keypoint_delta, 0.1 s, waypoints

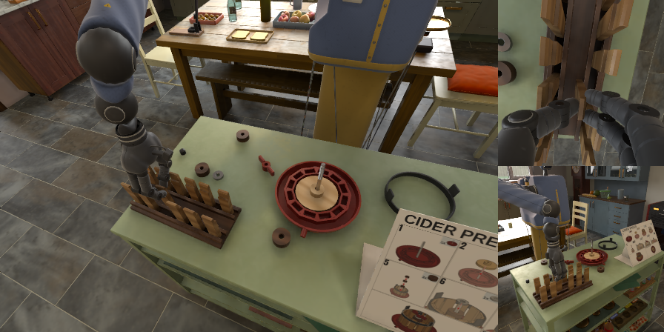R -296 531 385, -3 100 -7, -34 -7 -94, 3, tips 0 -13 176, 15 13 178, -15 13 178. Camera 652, -7 77 64, 100 9 0

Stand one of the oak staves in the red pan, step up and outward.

R500499500499499496502500504t500516493i500488495m500487495
